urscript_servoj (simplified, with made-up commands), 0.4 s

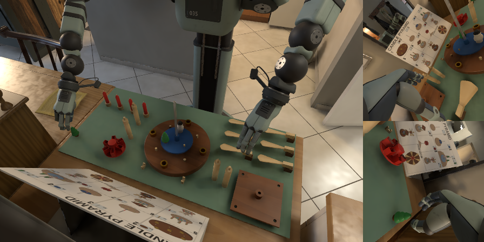R joints 103 48 50 82 16 13 -85, 654 -316 82, 28 -21 -94, 89 41 18, 32, tips 12 17 104, 20 62 105, 6 62 105, -8 34 55. L joints 140 36 12 102 10 -7 -48, 560 278 163, 0 1 -100, -94 34 0, 81, tips 13 10 103, 18 -89 104, 3 -89 105, -11 -90 102. Torso joints 727. Base. Camera 968 244 646, -61 -25 -75, -36 93 -2
right: servoj([1.7895, 0.8335, 0.8646, 1.4322, 0.2814, 0.2227, -1.4823])
right: rq_move(155)
right: set_thumb([0.012, 0.017, 0.104])
right: set_index([0.020, 0.062, 0.105])
right: set_middle([0.006, 0.062, 0.105])
right: set_ring([-0.008, 0.034, 0.055])
left: servoj([2.4376, 0.6226, 0.2070, 1.7790, 0.1751, -0.1156, -0.8445])
left: rq_move(0)
left: set_thumb([0.013, 0.010, 0.103])
left: set_index([0.018, -0.089, 0.104])
left: set_middle([0.003, -0.089, 0.105])
left: set_ring([-0.011, -0.090, 0.102])
set_torso([0.727])
set_base([0.000, 0.000, 0.0000])

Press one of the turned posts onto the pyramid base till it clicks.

right: servoj([1.6862, 0.8182, 0.8728, 1.3872, 0.2024, 0.2413, -1.5119])
right: rq_move(168)
right: set_thumb([0.012, 0.021, 0.104])
right: set_index([0.020, 0.058, 0.105])
right: set_middle([0.006, 0.059, 0.105])
set_base([0.000, 0.000, 0.0001])
